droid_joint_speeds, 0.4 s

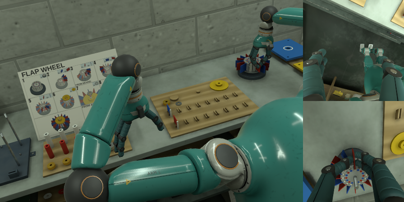R joints 144 105 -112 97 -69 86 135, 478 -442 83, 5 9 -99, 45 89 11, 0, tips 0 -7 145, 12 8 146, -12 8 146. L joints 149 109 -79 127 -51 111 -32, 311 319 208, 0 0 -100, 0 -100 0, 126, tips 0 75 145, 12 -74 147, -12 -74 147. Torso joints 366. Base. Camera -270 594 777, 71 -41 -57, -57 -81 -13

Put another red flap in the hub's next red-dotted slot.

[-0.02, 0.00, -0.01, 0.01, 0.00, -0.02, 0.00, 1.00, 0.000, -0.032, 0.014, 0.000, 0.026, 0.010, 0.000, 0.024, 0.008, 0.00, 0.00, 0.00, 0.00, 0.00, 0.00, 0.00, 0.00, 0.000, 0.000, 0.000, 0.000, 0.000, 0.000, 0.000, 0.000, 0.000, 0.000, 0.000, 0.000, 0.000]
